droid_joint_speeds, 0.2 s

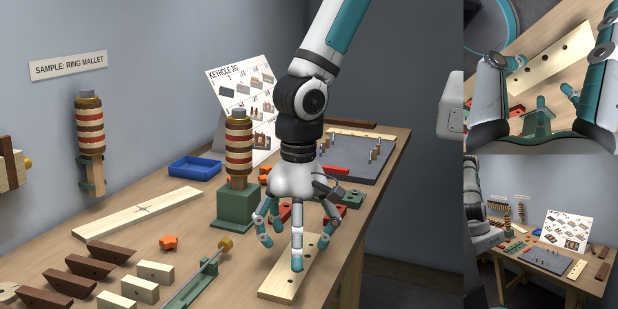R joints -52 41 110 0 29 50, 363 388 900, 0 0 -100, 100 4 0, 80, tips 0 -48 147, 113 -36 129, 28 38 147, -28 39 146, -113 -36 129. Torso joints 777. Base. Camera 129 1112 1309, 42 -85 -32, -90 -44 -1

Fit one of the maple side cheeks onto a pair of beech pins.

[0.03, 0.27, -0.09, 0.09, -0.18, -0.07, 0.50, 0.000, 0.000, 0.000, 0.000, 0.000, 0.000, 0.000, 0.000, 0.000, 0.000, 0.000, 0.000, 0.000, 0.000, 0.000, 0.000, 0.000, 0.000, 0.00]
